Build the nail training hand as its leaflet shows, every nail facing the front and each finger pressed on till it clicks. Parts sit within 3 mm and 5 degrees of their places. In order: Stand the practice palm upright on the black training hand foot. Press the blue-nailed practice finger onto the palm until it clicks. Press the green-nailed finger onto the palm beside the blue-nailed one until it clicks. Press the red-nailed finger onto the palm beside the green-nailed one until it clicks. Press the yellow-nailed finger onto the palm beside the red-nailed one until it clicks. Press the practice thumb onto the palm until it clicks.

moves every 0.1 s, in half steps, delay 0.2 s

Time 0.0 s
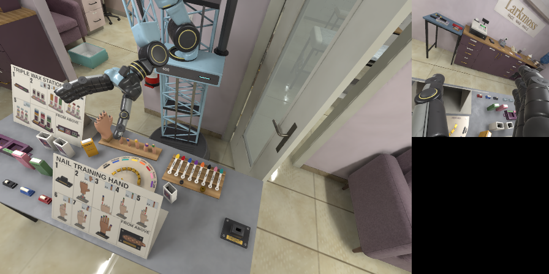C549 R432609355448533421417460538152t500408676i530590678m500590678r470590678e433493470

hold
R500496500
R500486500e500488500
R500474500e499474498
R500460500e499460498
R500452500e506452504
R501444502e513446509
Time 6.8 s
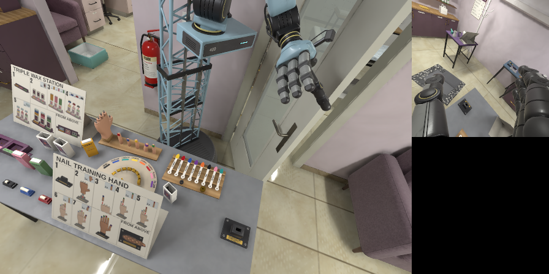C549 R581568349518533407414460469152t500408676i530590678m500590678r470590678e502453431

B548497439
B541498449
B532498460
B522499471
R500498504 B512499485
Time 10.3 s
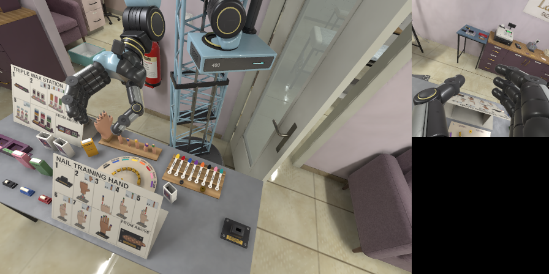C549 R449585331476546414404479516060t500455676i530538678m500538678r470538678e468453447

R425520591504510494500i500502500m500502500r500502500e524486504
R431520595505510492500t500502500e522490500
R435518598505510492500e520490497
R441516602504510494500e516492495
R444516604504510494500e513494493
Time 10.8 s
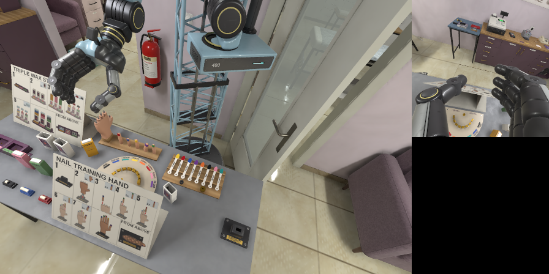C549 R429591353472550418404484523057t500458676i530539678m500539678r470539678e473450449

R448516607504510494500e507498490
R450516607504510494500e498500496
R454522607504510494500e488506497
R456528607505510492500e476512504
R460538605505510492500e464520497
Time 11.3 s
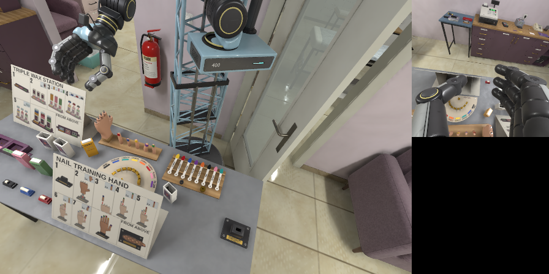C549 R415595380468554422405488530057t500458676i530539678m500539678r470539678e475449448

R465546604505510492500e452526503
R471556600504510494500e442536496
R475564596504510494500e432544495
R484574591504508494500e420554500
R488580585
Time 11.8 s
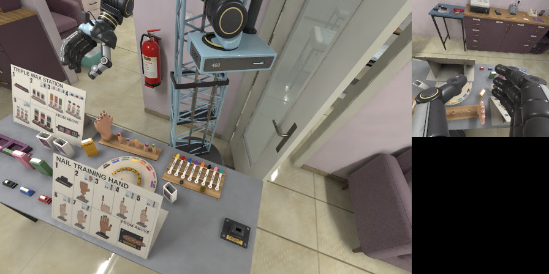C549 R407603405466558426407493537057t500458676i530539678m500539678r470539678e465455449

R494590580
R499596574
R505600565
R510604557
R514608551
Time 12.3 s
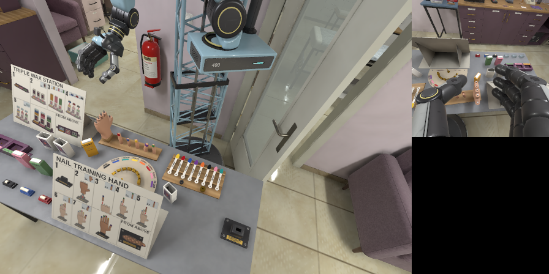C549 R404623427465560428409495540057t500458676i530539678m500539678r470539678e442472453

R519608545500502498500
R521602538
R522592530
R517570519e460582499
R511546513e472562474
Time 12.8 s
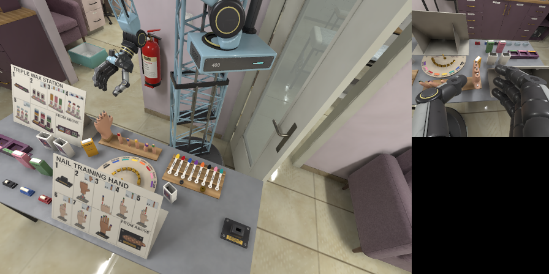C549 R407653441465560428409496541057t500458676i530539678m500539678r470539678e421500461

R506522504e486534471
R502508502
hold
hold
hold
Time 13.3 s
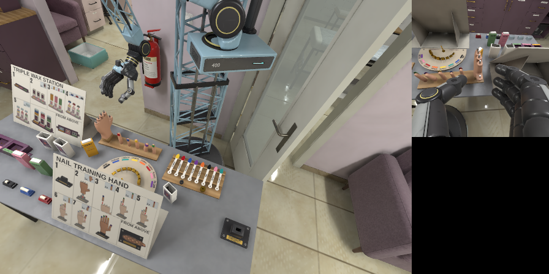C549 R410664444465561429409495541057t500458676i530539678m500539678r470539678e414513459

hold
R493508489t500502500i500498500m500498500r500498500e496516468
R483520479t500505500i500495500m500495500r500495500e491532433
R474532464502500502500e491550405
R473538456t500505500i500495500m500495500r500495500e494550415
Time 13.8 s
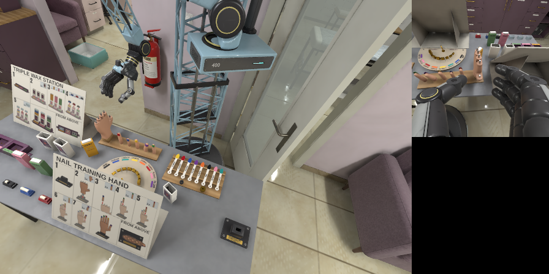C549 R409664444465561429409495541057t500459676i530539678m500539678r470539678e414514457

R479540454t500501500i500499500m500499500r500499500e496542442
R485538455t500508498i500496499m500496499r500496499e497534464
R489540457t500502500i500499500m500499500r500499500
R489540455t500505499i500498500m500498500r500498500
R491540453t500512497i500494499m500494499r500494499
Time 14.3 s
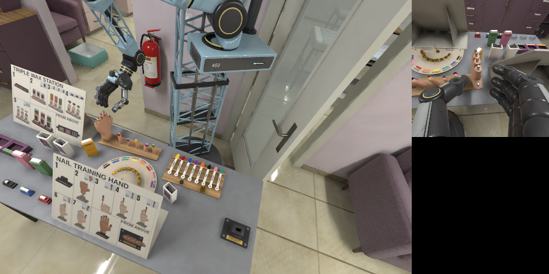C549 R404673434465561429409495541046t500464676i530533678m500533678r470533678e412525440

R489536455t500501500i500499500m500499500r500499500
R493532461t500497501
R492524471
R497514484
hold
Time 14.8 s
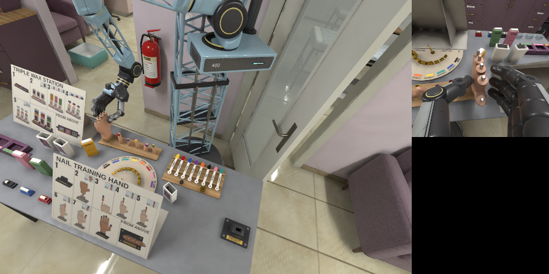C549 R401682423464561429409494541035t500472674i530529677m500529677r470529677e411532433

hold
Rt500501500i500499500m500499500r500499500
Rt500504500i500496500m500496500r500496500
hold
Rt500504500i500496500m500496500r500496500
Rt500504500i500496500m500496500r500496500
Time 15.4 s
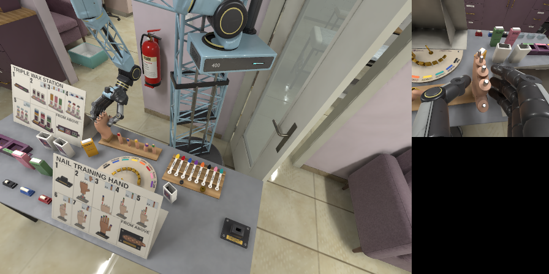C549 R400685420464561429409494541040t500467676i530530678m500530678r470530678e411534432

Rt500504500i500496500m500496500r500496500
Rt500504500i500496500m500496500r500496500
R500500500t500499500i500496500m500501500r500501500
Ri500496500
Ri500496500
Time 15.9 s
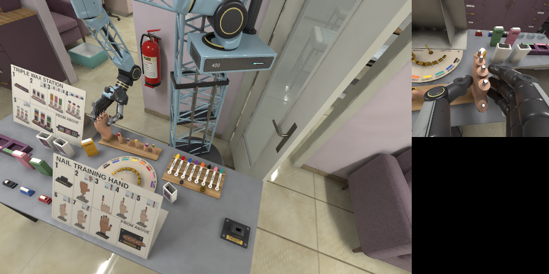C549 R400685420464561429409494541029t500473676i530524678m500525678r470525678e411534432

Ri500496500
Rt500506499i500499500m500497500r500497500
Rt500518494i500494498m500491498r500491498
Rt500528489i500488495m500486496r500486496
R500498500t500528487i500485494m500486495r500485495
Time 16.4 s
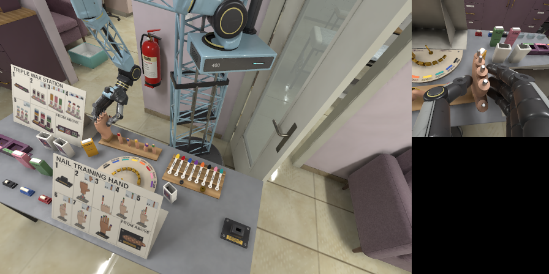C549 R400685420464561429409494541029t500473676i530520678m500525678r470525678e411534432

R500488500t500528488i500484494m500484495r500484495
R500476500
R500464500
R502458500
R502460500
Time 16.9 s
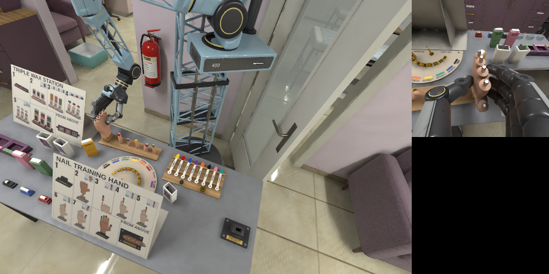C549 R400682420464561429409494541025t500475675i530519678m500524678r470524678e412532432

R500470500
R500484500
hold
hold
hold
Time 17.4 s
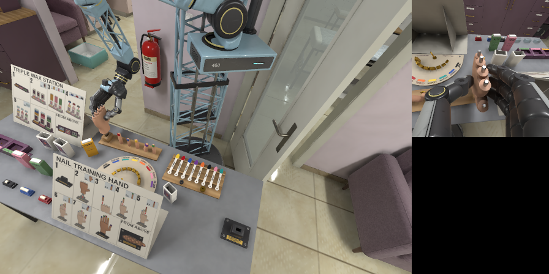C549 R400675420464561429409494541025t500475675i530519678m500524678r470524678e414524432

R509486493500504500500
R518472479500508500500
R533458458500516500500
R546452439500522500500
R556452418500528500500e545450429
R561460406500532500500
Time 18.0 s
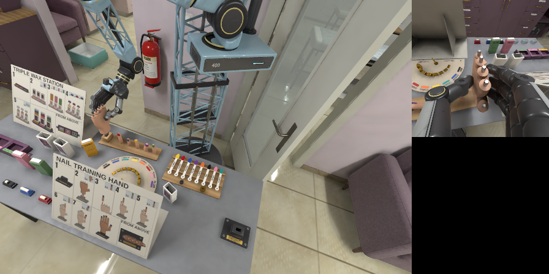C549 R405669415459561432413494548025t500475675i530519678m500523678r470524678e417518429

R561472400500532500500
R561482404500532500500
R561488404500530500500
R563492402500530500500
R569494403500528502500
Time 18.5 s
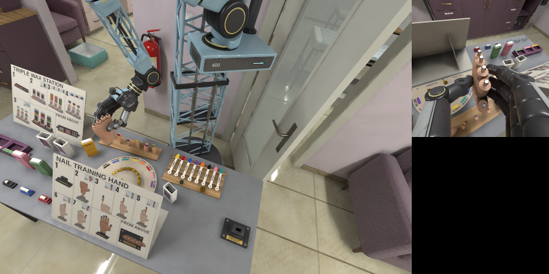C549 R419661392442561446429495570025t500475675i530519678m500523678r470524678e429509409

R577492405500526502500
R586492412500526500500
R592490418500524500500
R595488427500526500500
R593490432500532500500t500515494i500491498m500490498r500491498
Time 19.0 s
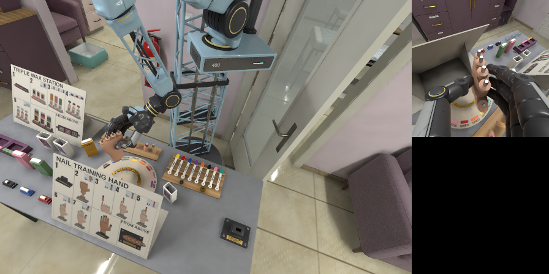C549 R437659369431561461447495585017t500481673i530516676m500521677r470519676e446508386

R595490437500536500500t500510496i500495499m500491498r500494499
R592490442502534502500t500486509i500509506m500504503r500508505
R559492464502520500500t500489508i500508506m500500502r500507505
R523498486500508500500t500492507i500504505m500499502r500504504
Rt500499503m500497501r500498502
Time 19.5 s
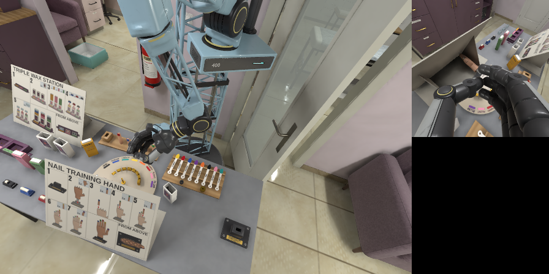C549 R461656353423561481472494596000t500492671i530507675m500515677r470510675e467507368

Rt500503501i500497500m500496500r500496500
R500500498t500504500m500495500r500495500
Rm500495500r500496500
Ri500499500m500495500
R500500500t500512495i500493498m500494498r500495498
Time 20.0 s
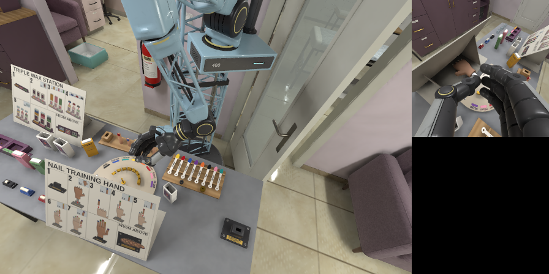C549 R462656353423561482473494596000t500490676i530507678m500511678r470509678e469508367

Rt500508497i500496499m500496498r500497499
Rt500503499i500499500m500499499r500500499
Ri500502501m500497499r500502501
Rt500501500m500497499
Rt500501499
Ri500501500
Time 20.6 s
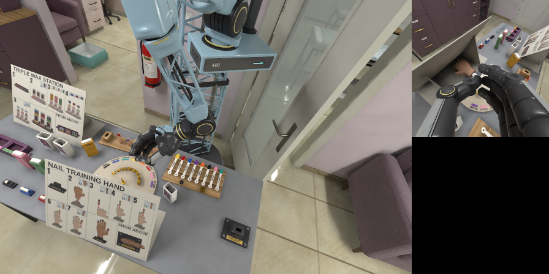C549 R462656353423561482473494596000t500492676i530504678m500512679r470506677e469508367

Rt500501499
Rt500502499r500499500
Rt500503499m500496499
hold
Rm500497499
hold
Rt500502499
hold
hold
hold
hold
hold
hold
hold
hold
hold
hold
hold
hold
hold
hold
hold
hold
hold
hold
hold
hold
Rm500498499
hold
hold
Rm500497499
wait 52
Rt500498501i500506502m500501500r500506502
Rt500482506i500532508m500520505r500531508
Rt500453510i500577503m500547507r500577502
Rt500428502i500597486m500565501r500597486
Ri500585471m500555495r500585471
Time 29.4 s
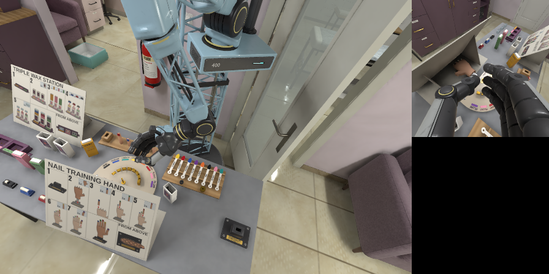C549 R462656353423561482473494596016t500483679i530524684m500522682r470524684e469508367

Rt500460493m500537492
Rt500477493
Rt500488495i500508494r500508494
Rt500491496m500502499
R498502500500498500500t500499498m500497500
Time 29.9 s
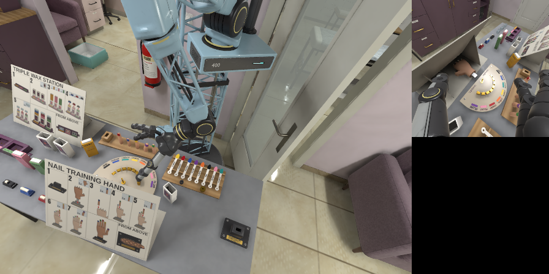C549 R462656353423561482473494596152t500413679i530622659m500589679r470622659e469508367

R494508500502494498500t500504499m500493500
R488518497502486496500t500508499m500491499
R484526495504478496500t500510499m500490499
R478532494504472494500t500510499m500490499
R476534492505468492500t500508500m500490500
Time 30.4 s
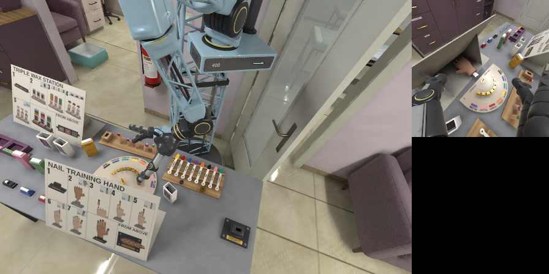C549 R460659352425563478467494594142t500416676i530625657m500581678r470625657e468508367

R474536494507466492500t500507500m500490500
R474540494507464492500t500506500m500489500
R471546492507464490500t500507500m500489500
R467552490507464490500t500507499m500489500
R463554487507464490500t500508499m500494500
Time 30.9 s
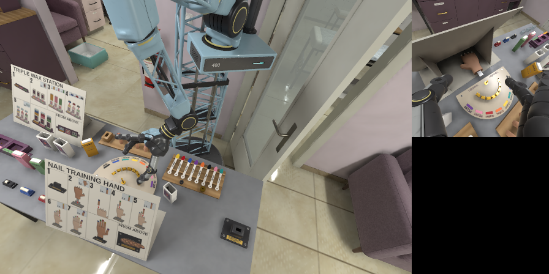C549 R455667350436567463444491582117t500427676i530625657m500567678r470625657e461512370

R467552488505462490500t500508500m500496500
R465554487505464490500t500508500
R457564487505468492500t500500501m500494500
R453570483504478494500t500510501i500497503m500478499r500497503
R455570483t500501500i500500499m500500501r500500499
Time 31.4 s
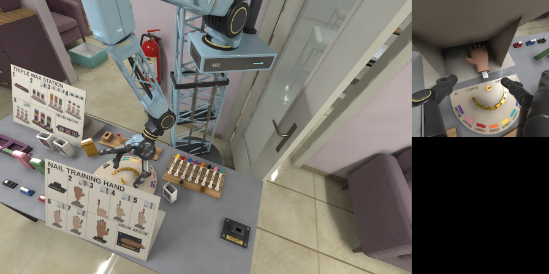C549 R446682346456574449419492558095t500438676i530625657m500556678r470625657e449518377

R465558485t500503499i500500499m500506500r500501499
R475542490t500503499i500502498m500509500r500502498
R484524495t500502500m500505500
Rt500501500m500502500
hold
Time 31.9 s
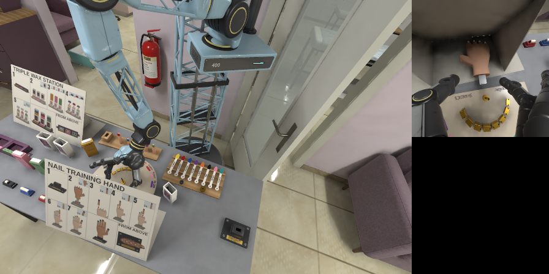C549 R436697342461576447415493552088t500442676i530625657m500553678r470625657e441530379

hold
hold
R496510494500498500500t500501500m500499500
R493522487t500505500m500495500
R487532485500496500500
R487534483m500495500
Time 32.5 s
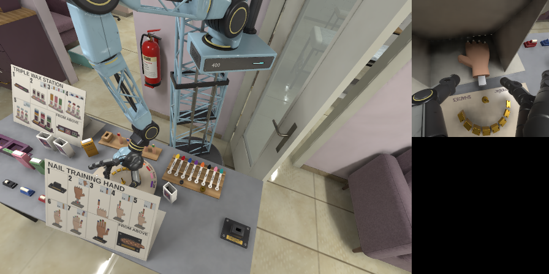C549 R435699342462576447415493551089t500443676i530625657m500555678r470625657e440532380

R487534483500496500500t500504500m500495500
R487532481t500505500m500495500
R489530485500498500500
R489526485i500499501m500495500r500499501
R491522485t500510499i500494505m500483498r500494505
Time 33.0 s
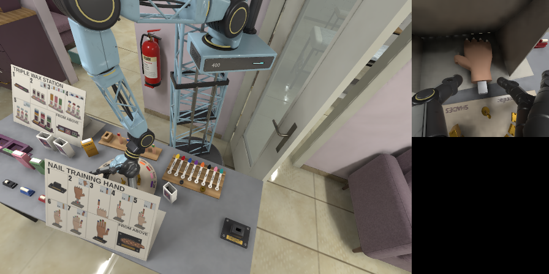C549 R432706338463576446413493549076t500449676i530625657m500548678r470625657e439540379

R491522485t500501500i500500501m500498500r500500501
R491520485i500501499m500504500
R493518489t500497500r500503497
R496510494
Rm500502500
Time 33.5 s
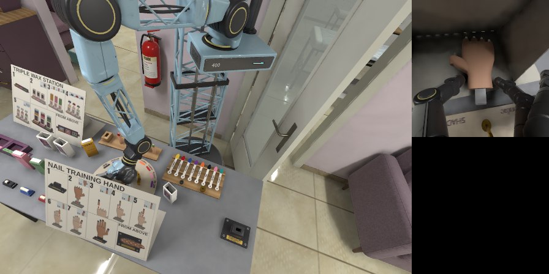C549 R429713334463576446413493549066t500453676i530623658m500542678r470623658e439546378

Rt500503500m500496500
R500504500t500507500m500492500
Rt500510500m500489500
Rt500512500m500495500
Rm500495500
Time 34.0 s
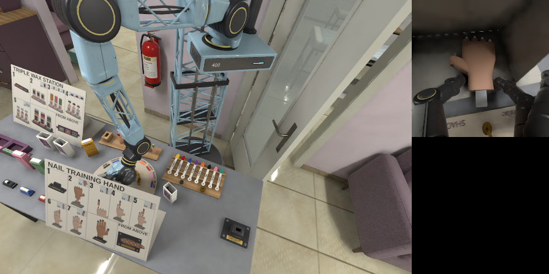C549 R430714333464576445413494549062t500455676i530624657m500540678r470624657e438547378

Rt500505500m500496500
Rt500500501m500499500
Rt500509498i500497502m500485496r500498502
Rt500520494i500493506m500470490r500495504
Rt500529491i500492506m500461484r500493506
Rt500528491i500492506m500463485r500492506
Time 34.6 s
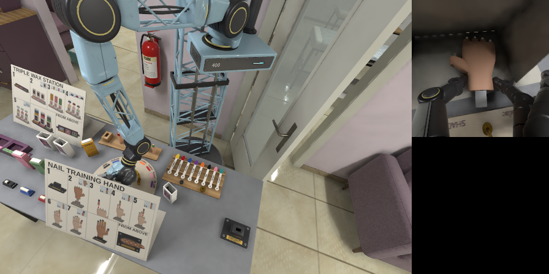C549 R429714333464576445413494549049t500462676i530623658m500534678r470624657e438547378

Rt500528491i500492506m500462485r500492506
Rt500527492i500492505m500463486r500492506
Ri500492505r500492505
Rt500526492i500492505m500464486r500492505
Ri500492504m500464487r500492505
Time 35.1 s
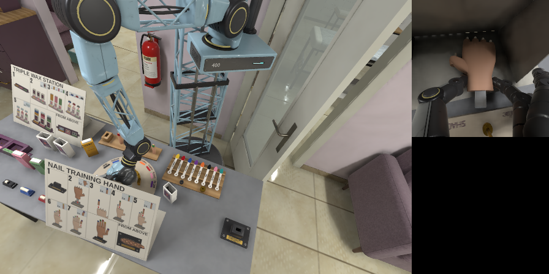C549 R430714333464576445413494549046t500463675i530611667m500532677r470613666e438547378

R502496506i500492504m500465487r500492504
R505490508t500525492i500492504r500492504
R507486509r500493504
R508486507i500495503
R506490504i500495503r500496502
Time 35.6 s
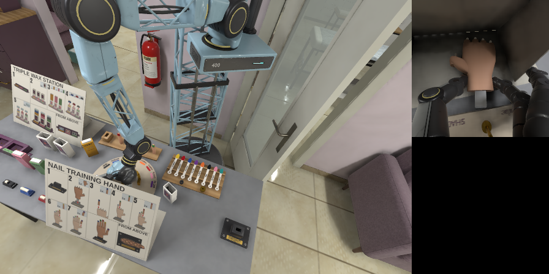C549 R430713334464576446413493549046t500463675i530602672m500532677r470601673e438546378

R502494502i500495503
Rr500498501
hold
hold
R508490505
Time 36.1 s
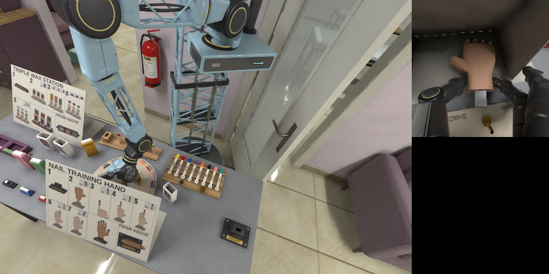C549 R431711335463576446413493549046t500463675i530597675m500532677r470595676e439544378

R515482509
R519476511
R519478513
R519478513
R521476514
R519476511
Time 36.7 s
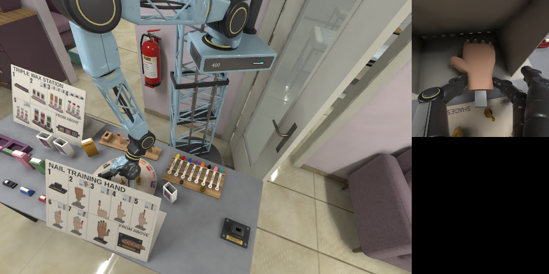C549 R434707337463576446413493549046t500463675i530595676m500532677r470595676e440541378

R517480511
hold
R504496504
hold
hold
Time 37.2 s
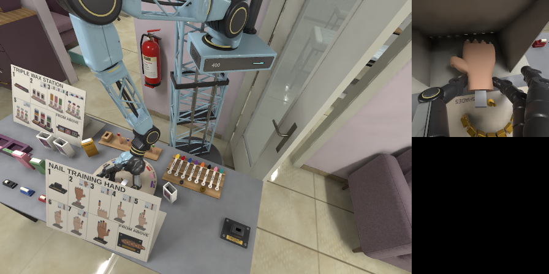C549 R438703340463576446413493549046t500463675i530595676m500532677r470595676e441536378

hold
R505488510
R512478523
R520468535498500500500
R523466542
R525462542
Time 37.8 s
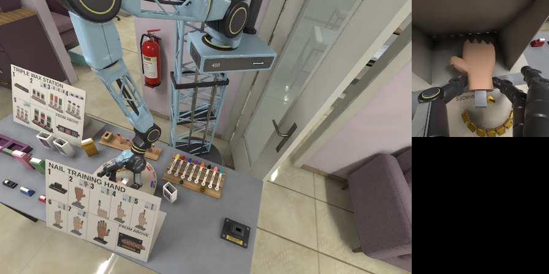C549 R439701342463576446413493549046t500463675i530595676m500532677r470595676e441535378

R525462542
R531464538
R540464535
R554462528500504500500
R568462525500506500500
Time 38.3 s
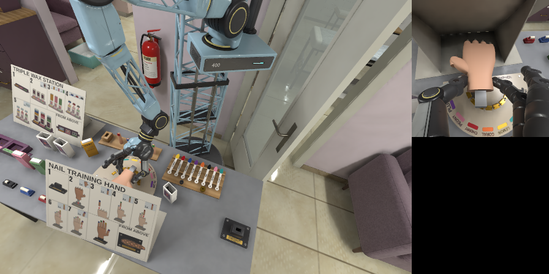C549 R446692352464576446413493549046t500463675i530595676m500532677r470595676e440528381

R581462520500506500500
R587464512498506500500
R590472504498506502500
R592478499
R593484491
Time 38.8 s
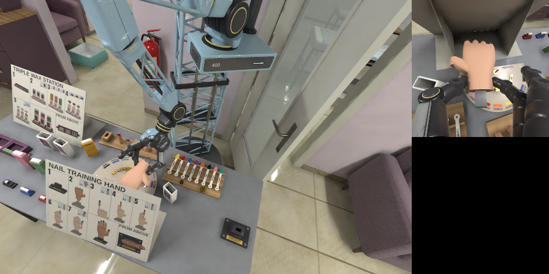C549 R463682358462576447415494553046t500463675i530595676m500532677r470595676e447524376

R591488486498498500500
R592494480498496500500
R592496476496494502500
R592498474496494502500
R590498474496494502500
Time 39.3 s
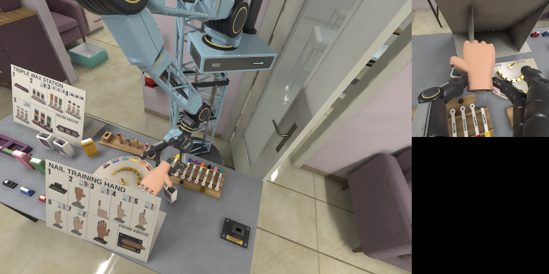C549 R486678355461575447415494553046t500464675i530595676m500532677r470595676e460527364

R588500472
R588502468498494500500
R589504464496494500500
R583508458496494500500
R576516449496494500500e550526473
